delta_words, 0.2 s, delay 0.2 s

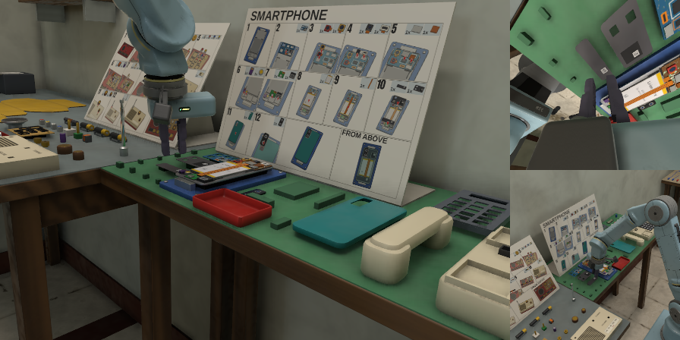R -137 171 709, 3 99 13, 94 -7 35, 16. Camera 222, 1 28 96, 100 -4 0

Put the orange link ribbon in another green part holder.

R right 23 up 6 near 22 tipaway 5 cw 17
